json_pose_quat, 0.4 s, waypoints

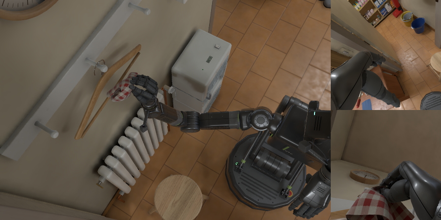R 341 -668 1450, 20 -61 77, -24 73 64, 0, tips 15 37 124, 21 49 125, 3 46 125, -13 47 122, -28 49 109. L 360 -27 1393, -9 0 -100, -100 0 9, 96, tips 15 12 123, 21 -106 124, 4 -106 125, -13 -107 122, -28 -104 102. Camera 661 -285 2447, -28 -22 -93, -52 85 -5
{"right": {"position": [0.341, -0.668, 1.450], "rotation": [0.928, 0.337, 0.054, 0.147], "gripper": 0.000, "thumb": [0.015, 0.037, 0.124], "index": [0.021, 0.049, 0.125], "middle": [0.003, 0.046, 0.125], "ring": [-0.013, 0.047, 0.122], "little": [-0.028, 0.049, 0.109]}, "left": {"position": [0.360, -0.027, 1.393], "rotation": [0.032, 0.706, -0.706, -0.031], "gripper": 0.096, "thumb": [0.015, 0.012, 0.123], "index": [0.021, -0.106, 0.124], "middle": [0.004, -0.106, 0.125], "ring": [-0.013, -0.107, 0.122], "little": [-0.028, -0.104, 0.102]}}

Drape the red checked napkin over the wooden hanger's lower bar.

{"right": {"position": [0.329, -0.689, 1.453], "rotation": [0.919, 0.334, 0.072, 0.198], "thumb": [0.019, 0.065, 0.112], "index": [0.019, 0.032, 0.117], "middle": [0.005, 0.039, 0.121], "little": [-0.027, 0.050, 0.109]}, "left": {"rotation": [0.030, 0.707, -0.706, -0.031]}}
